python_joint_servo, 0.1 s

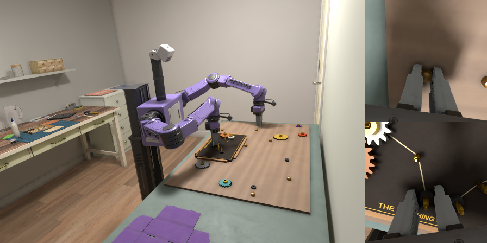R joints 94 50 98 123 -40 -121 -84, 396 -137 834, 0 0 -100, 34 -94 0, 27. L joints 120 20 46 66 -23 -91 -138, 621 189 823, 0 0 -100, -23 -97 0, 16. Torso joints 556. Base. Camera 650 -1317 1356, -32 89 -31, 95 31 -11
right.servo_j([1.642, 0.868, 1.718, 2.154, -0.697, -2.116, -1.464])
right.gripper.move(0.027)
left.servo_j([2.096, 0.355, 0.800, 1.144, -0.404, -1.584, -2.402])
left.gripper.move(0.016)
torso.move(0.556)
base.move(0.000, 0.000, 0.000)

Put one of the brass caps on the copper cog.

right.servo_j([1.680, 0.862, 1.729, 2.140, -0.637, -2.150, -1.445])
right.gripper.move(0.033)
left.servo_j([2.116, 0.354, 0.804, 1.141, -0.384, -1.612, -2.392])
left.gripper.move(0.000)
